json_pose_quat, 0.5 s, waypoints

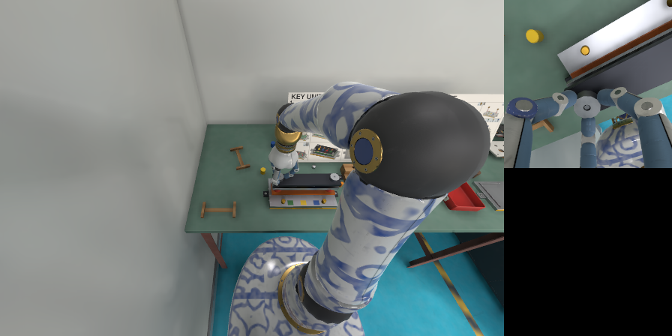R 410 52 133, -1 0 -100, -85 -53 0, 29, tips 0 -23 146, 20 9 146, -18 11 146. Base. Camera 15 151 687, 61 0 -79, 0 -100 0
{"arm": {"position": [0.410, 0.052, 0.133], "rotation": [0.002, 0.874, -0.485, -0.002], "gripper": 0.029, "thumb": [0.000, -0.023, 0.146], "index": [0.020, 0.009, 0.146], "middle": [-0.018, 0.011, 0.146]}, "base": [0.000, 0.000, 0.000]}

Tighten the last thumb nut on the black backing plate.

{"arm": {"position": [0.410, 0.052, 0.132], "rotation": [0.003, 1.000, -0.027, -0.001], "gripper": 0.035, "thumb": [0.000, -0.025, 0.146], "index": [0.023, 0.013, 0.146], "middle": [-0.023, 0.013, 0.146]}}
